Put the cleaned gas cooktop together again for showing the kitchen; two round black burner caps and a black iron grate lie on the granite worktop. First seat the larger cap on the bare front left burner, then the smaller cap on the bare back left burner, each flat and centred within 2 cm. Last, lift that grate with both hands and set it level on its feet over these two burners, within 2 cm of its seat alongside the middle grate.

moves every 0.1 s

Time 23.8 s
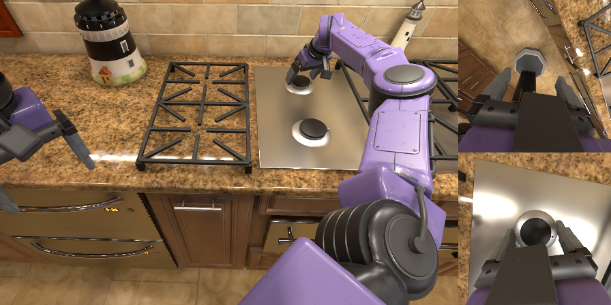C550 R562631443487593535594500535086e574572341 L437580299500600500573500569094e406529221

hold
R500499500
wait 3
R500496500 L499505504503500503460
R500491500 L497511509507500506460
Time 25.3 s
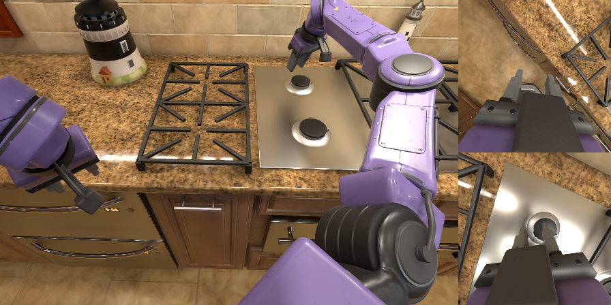C550 R554618442490594533586492550032e574567340 L432596314473590534579500561049e405532224

R468495493501486492500 L494525523516517510500
R468496493500485492500 L495523522516518509500
R467497493500485492500 L496522520516519508500
R467497493500485492500 L497521519515520507500
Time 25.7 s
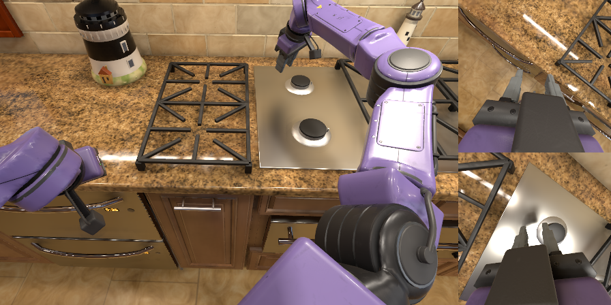C550 R544617440493594532576484563032e572565341 L430604321473580554589500545049e401535224

R467498493500485492500 L498520519515520506500
R468498493500486492500 L498519519515520505500
R468498493500486492500 L499519518516520504500
R468498493500486492500 L499519517516520503500
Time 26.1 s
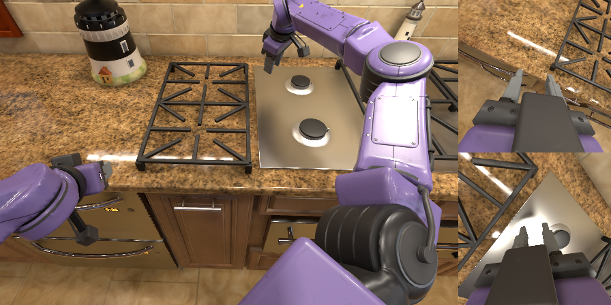C550 R533616437497595532562477575032e568563342 L429611328483567573597500523049e396542223

R467497492500485492500 L500519517516521503500
R468497492500485492500 L500518516516521502500
R468497493500485492500 L501518516516521501500
R468497493500485492500 L501518516516520500500
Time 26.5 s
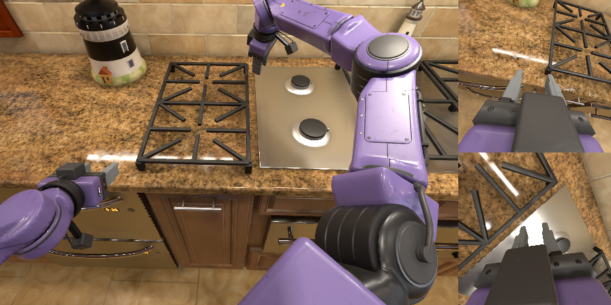C550 R523616435500595531546472584032e563561344 L430616334500553585600500500049e390553221

R468498493501486492500 L502518516515521499500
R467497493501486492500 L502518515514521499500
R467497493501486492500 L503519514512522498500
R468498493500485492500 L504519513511523498500
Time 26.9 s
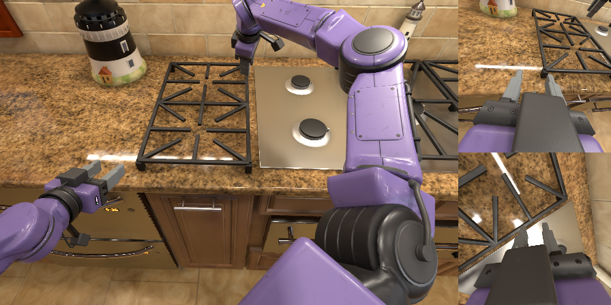C550 R514615433503595532532468589032e557558345 L431621338518541589598500480049e385568219

R468500494500485492500 L505519513509524498500
R468503496500485492500 L506519512508524498500
R470509499500486492500 L507518512506524498500
R474516501500486493500 L509517511504525498500
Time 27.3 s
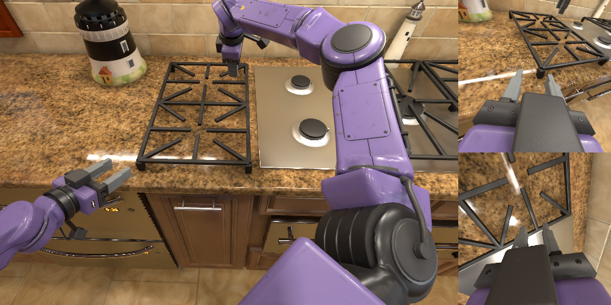C550 R503616432507594533512466593032e550557346 L433627343545532583588500453049e385580221

R482522504500489494500 L510516510502525499500
R490526507 L512514509501525499500
R496523508500496498500 L511511507500521500500
R499518506 L509508504500516500500
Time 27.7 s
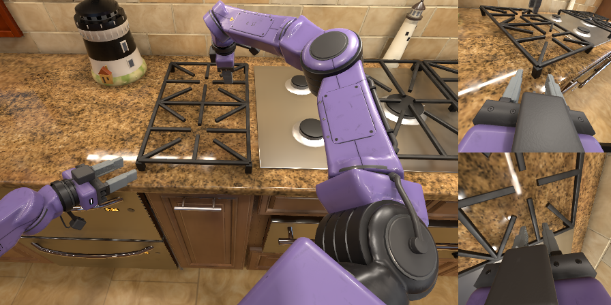C550 R499624434508594533503466594032e543561347 L437632346565531570573500432049e389585228

R500510504 L506504502500510500500
hold
hold
hold
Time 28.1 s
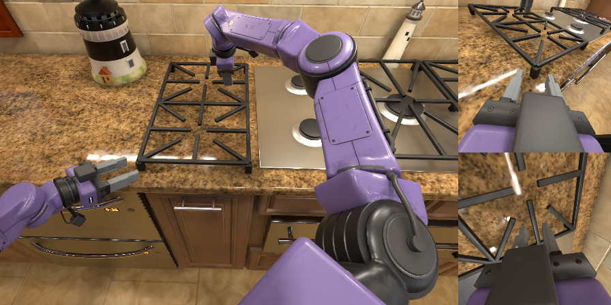C550 R499626434508594534503466594032e542562347 L438632346569531565569500427049e392586232

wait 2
R500505501 L504501503
R501510503 L508503507
R501515505 L511505510
R501517506 L512506512
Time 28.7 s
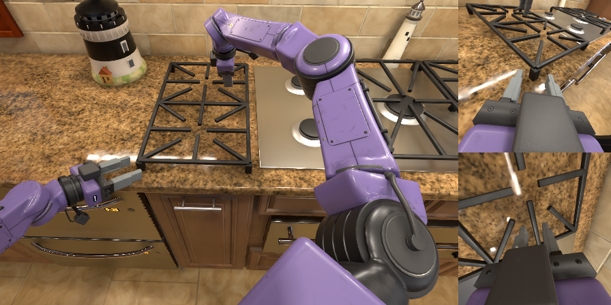C550 R499627435508594534503466594032e541564348 L439633347569531565569500427049e393587234

R500516506 L511505511
R500512504 L509504509
R500507503
hold
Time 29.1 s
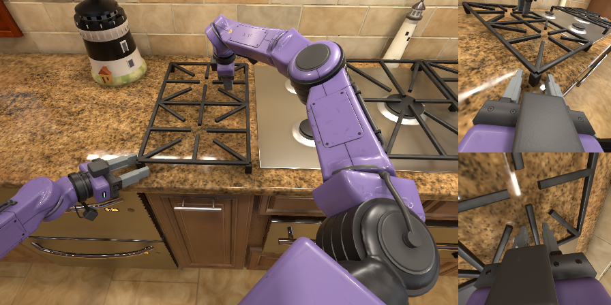C550 R499632437508594533503466594032e539566348 L443635350569531565569500427049e395588237

hold
R500500500500500500468 L501500500500500500460
L500500500500500500460
L500500500500500500460
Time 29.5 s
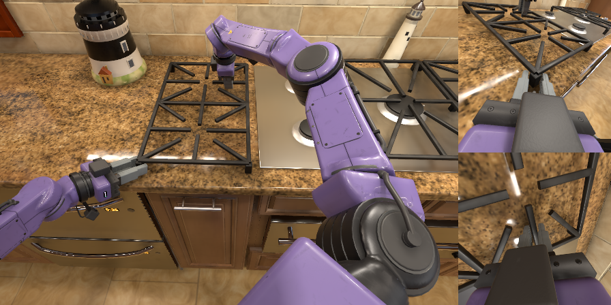C550 R499633437508594534503466594017e539567348 L443635351569531565569500427026e396588237

hold
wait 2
R500494500 L500493500
R501485500 L500485500
R504471500 L503471500
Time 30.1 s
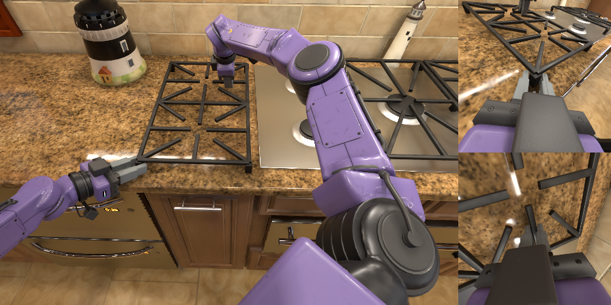C550 R500632436508594532503467594012e539566347 L443634350569532565569499427025e396587236

R510457500 L510458499
R528453498 L529457498
R548459496 L548464495
R564468496 L564476496
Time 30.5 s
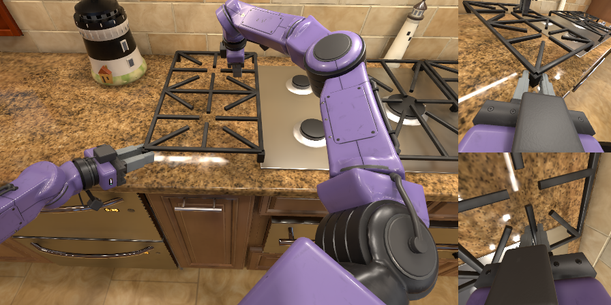C550 R509621437508594533503467594012e546562346 L453623351568532565569499428025e396579237

R572479499 L573486499
R575488500501500500500 L576492500
R575491500 L577495499
R575491498 L576494497
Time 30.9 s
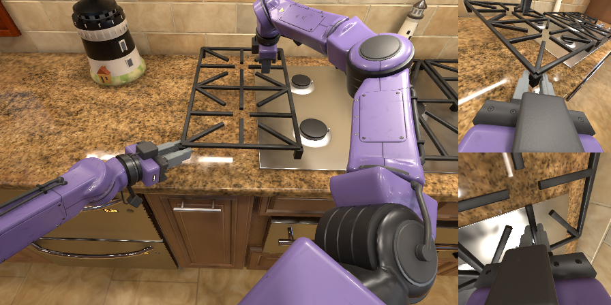C550 R532620438508594533503467594012e561561342 L476622352568533566570500428025e401577242

R574490497 L576494496
R575490497 L577494496
R575491499 L577495498
R575492500 L577495499
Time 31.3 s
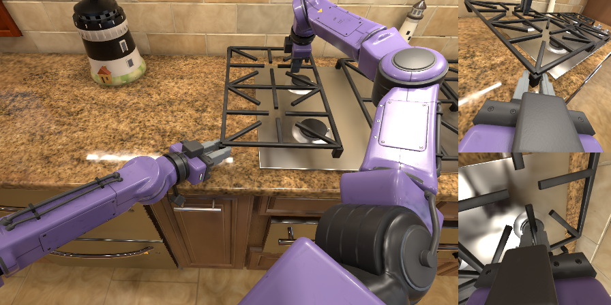C550 R556620439507594533503467594012e573564339 L499622353568533566570500428025e412577251

R573493499 L575496498
R565497498 L568500497
R554501497 L557505496
R535506497 L538510495
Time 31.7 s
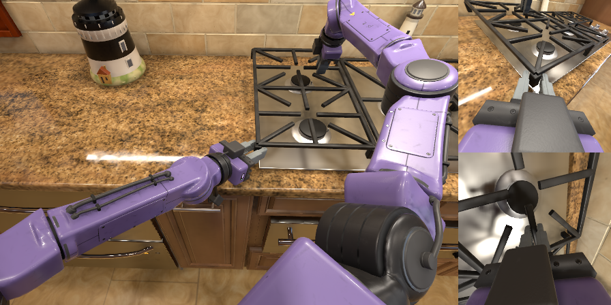C550 R577622439507594533503467594012e578568336 L520624354568533566570500428025e426579258

R517507497 L520512496
R504503497 L507508496
hold
hold
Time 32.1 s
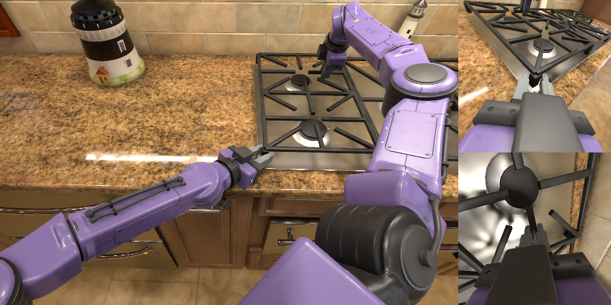C550 R580627439507594532503467594012e578570334 L523628353568533565569499428025e429583258

L498495493
hold
hold
R497490494
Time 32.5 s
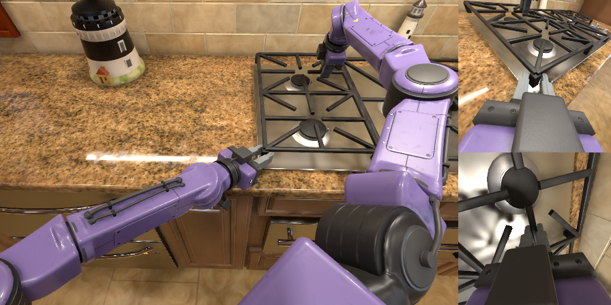C550 R579626439507594533503467594012e578570335 L523628353568532566569499428025e428583258

hold
L500496495502502499500
L501495495
L501494494
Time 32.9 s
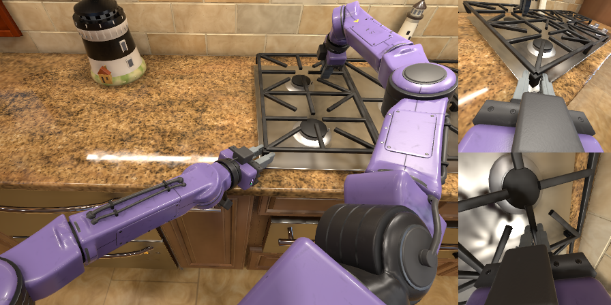C550 R580626440508594533503467594012e579570336 L524628354569532565569499428025e430584260

L499493493502501500500
hold
L497494492
hold
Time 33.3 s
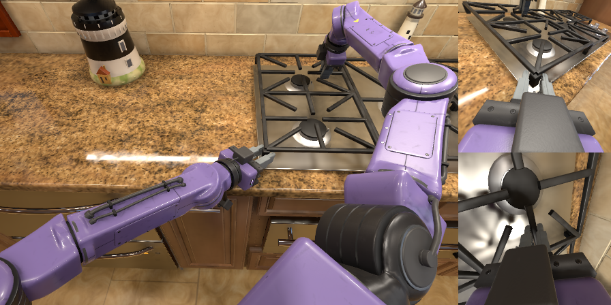C550 R579626439507594533502467594012e578570335 L523627353568532565569499428025e429583259

hold
hold
hold
R502494497 L499499495
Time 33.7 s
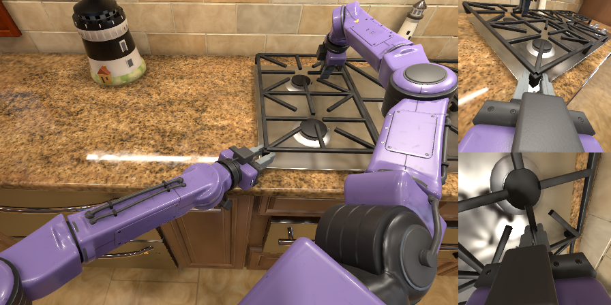C550 R580626439507594533502467594012e579570336 L524627353569532565569499428025e430583259

R503499498 L500504495
R503502498 L501507496
R503503498 L500508495
R501502498 L498507495
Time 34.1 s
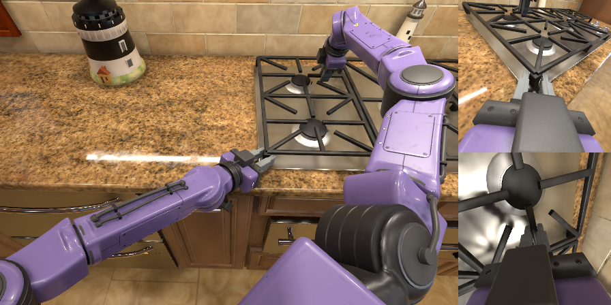C550 R581629439507594533503467594012e578570336 L524630353569532565569499428025e430586259

R500500497 L498506494
R500497497 L497503494
L497500494501501500500
hold
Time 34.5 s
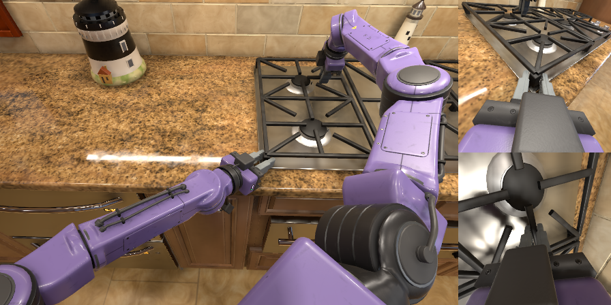C550 R581631440507594533502466594012e578571337 L525633354569531565569500427025e431590260

hold
hold
R502501499501501499520 L499498496500500500523
hold
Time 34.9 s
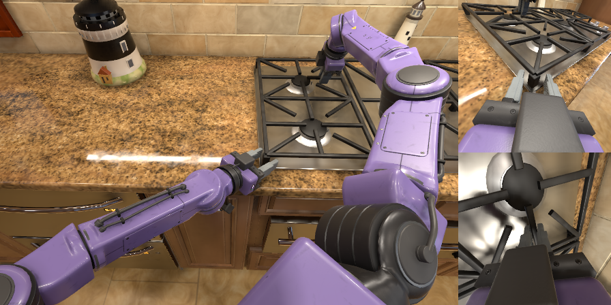C550 R581631441507594534502466594029e578571338 L525632354569531565569500427048e431590260

hold
R501502499
R501502500 L499501500
R500494497 L495498496
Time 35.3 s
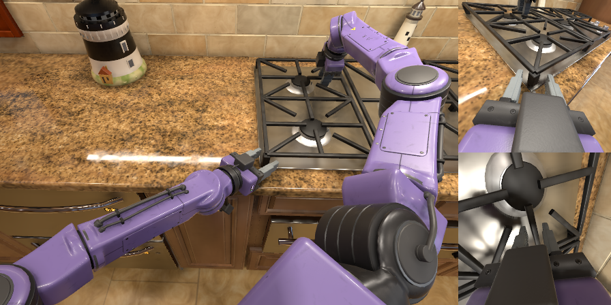C550 R581631441508594534503466594032e578571338 L525633354569531565569500427048e431590260

R500485493 L489494489
R498470488 L480488480
R497459482 L473482472
R495450476 L471471466e456477483
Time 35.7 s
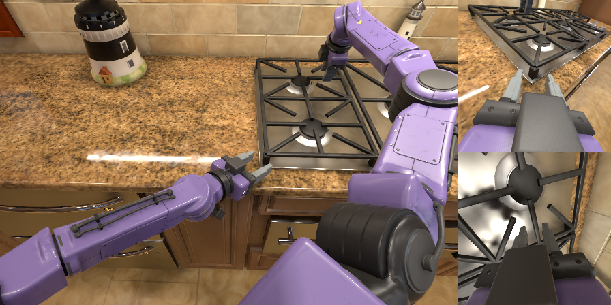C550 R581624438508594534503466594032e583571335 L520630349569531566569500428048e424587258

R494446470500500500540 L473462463500501500540
R493446468500500500540 L478456463500501500540
R493449468500500500540 L482456465500501500531
R494458473499501500522 L486463472
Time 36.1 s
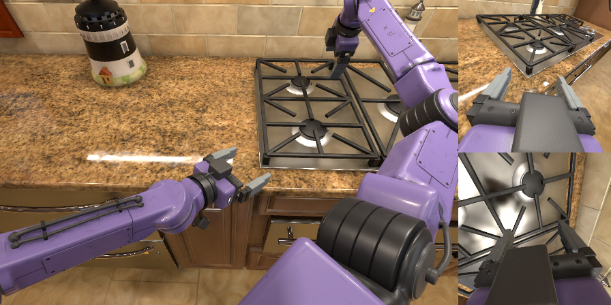C550 R579606428508593535502465594094e590578330 L511616337569531565569500427094e411577252

R496469480 L490472480
R498482488 L494483488
R499491494
R500497497500500500500
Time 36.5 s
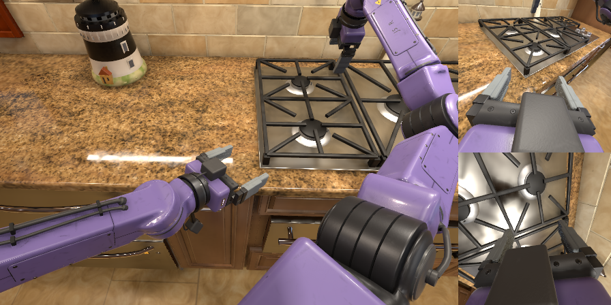C550 R578600424508594534503466594094e591579329 L509611333569531565569500427094e407570249

hold
hold
hold
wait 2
L500500501
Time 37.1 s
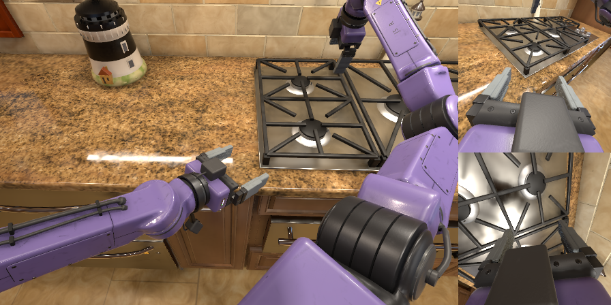C550 R578600423508594534503466594094e591580329 L509611333569531565568500427094e407569249

L500501502
L500501503
L500501503
hold
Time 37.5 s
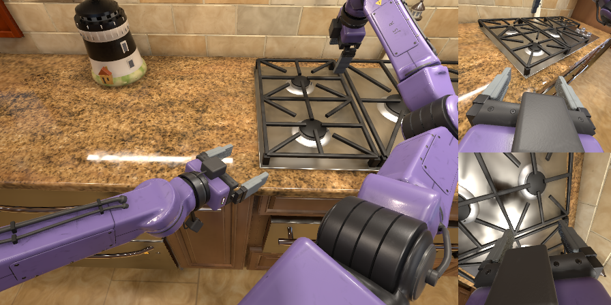C550 R578600423508594534503466594094e591580329 L509611333569531565568500427094e407570249

hold
hold
hold
hold
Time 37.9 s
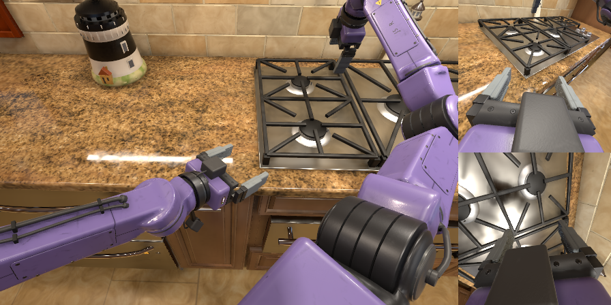C550 R578600423508594534503466594094e591580329 L509611334569531565568500427094e407570249

hold
hold
hold
hold
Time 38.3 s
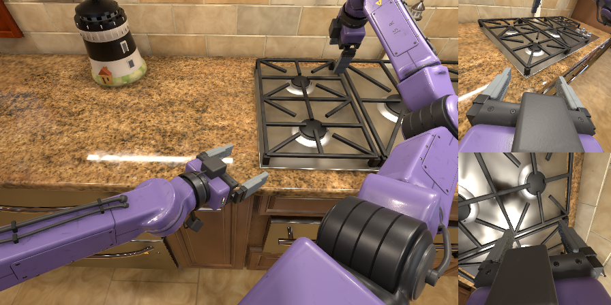C550 R578600423508594534503466594094e591580329 L509611334569531565568500427094e407570249

done
